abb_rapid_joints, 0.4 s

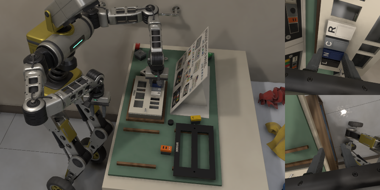R joints 95 55 -94 132 92 -88 -33, 319 -180 130, 0 0 -100, -94 -34 0, 40. L joints 96 33 -109 95 -89 88 -8, 444 180 76, -8 23 -97, -94 -35 -1, 47. Torso joints 401. Base. Camera 1015 -1145 1311, -33 66 -67, 89 45 1
T_ROB_R: MoveAbsJ [94.5,55.2,-94.1,132.3,91.7,-88.1,-33.0], vmax, fine, tool0;
T_ROB_R: g_MoveTo 39.9;
T_ROB_L: MoveAbsJ [95.9,32.5,-108.6,95.4,-88.8,88.3,-7.8], vmax, fine, tool0;
T_ROB_L: g_MoveTo 46.5;
Set_torso [400.8];
Set_base [0.0,0.0,0.0];

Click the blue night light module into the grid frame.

T_ROB_R: MoveAbsJ [94.6,55.2,-94.0,132.3,91.8,-88.2,-33.0], vmax, fine, tool0;
T_ROB_L: MoveAbsJ [96.1,32.9,-108.4,95.9,-88.5,88.6,-7.8], vmax, fine, tool0;
T_ROB_L: g_MoveTo 36.6;
Set_base [-0.1,-0.1,0.0];
